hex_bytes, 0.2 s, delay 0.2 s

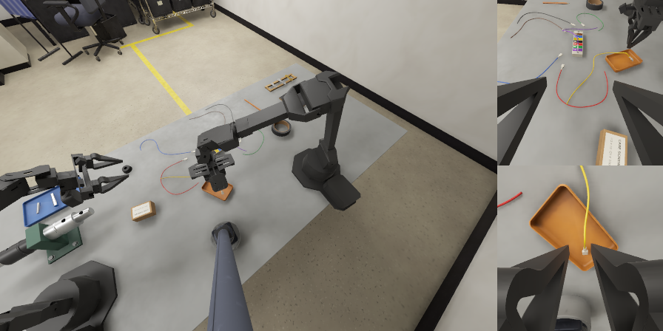R -124 578 271, 0 100 -9, 91 3 40, 22. L -408 467 254, 67 54 50, 60 -1 -80, 66. Camera 652, 0 87 50, 100 0 0

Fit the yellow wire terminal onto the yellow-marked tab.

7F07F98487DF78E82DAC0800800800800800800000
